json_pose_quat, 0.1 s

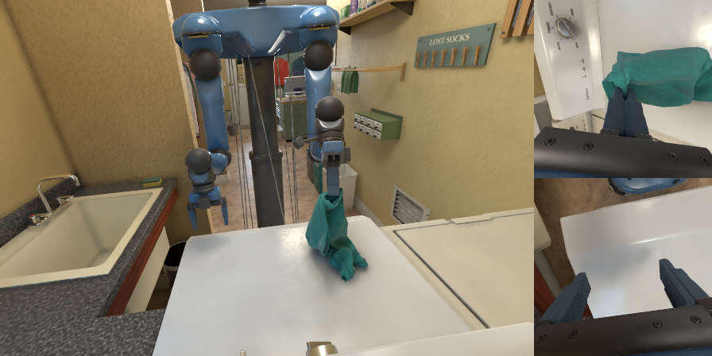R 389 -247 1018, 0 0 -100, 0 100 0, 94. L 564 111 1175, 54 -11 -84, -81 21 -55, 4. Base. Camera 1113 -103 1478, -91 7 -40, 11 99 -7
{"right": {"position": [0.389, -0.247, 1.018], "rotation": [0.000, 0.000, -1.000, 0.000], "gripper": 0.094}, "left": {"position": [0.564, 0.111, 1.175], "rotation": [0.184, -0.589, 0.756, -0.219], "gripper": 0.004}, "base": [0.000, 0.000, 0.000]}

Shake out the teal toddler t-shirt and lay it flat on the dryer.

{"left": {"position": [0.566, 0.107, 1.200], "rotation": [0.209, -0.599, 0.730, -0.255], "gripper": 0.000}}
